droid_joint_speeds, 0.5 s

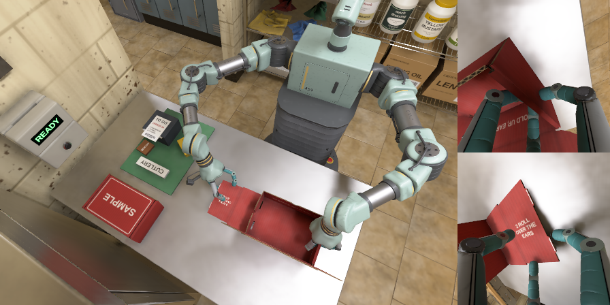R joints 94 43 -97 81 -87 71 -14, 613 -183 34, 18 49 -85, -86 -35 -38, 70, tips 0 -43 146, 37 21 145, -37 21 146. L joints 105 24 -108 65 -106 94 101, 651 190 68, 14 0 -99, -1 100 0, 4, tips 0 17 132, 5 -4 132, -5 -4 132. Torso joints 292. Base. Camera 892 56 985, -40 -27 -88, -46 88 -7

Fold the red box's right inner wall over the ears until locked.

[0.00, -0.07, 0.00, 0.04, -0.04, -0.04, 0.13, 0.51, 0.000, 0.000, 0.000, 0.000, 0.000, 0.000, 0.000, 0.000, 0.000, 0.00, 0.00, 0.00, 0.00, 0.00, 0.00, 0.00, 0.92, 0.000, 0.000, 0.000, 0.000, 0.000, 0.000, 0.000, 0.000, 0.000, 0.000, 0.000, 0.000, 0.000]
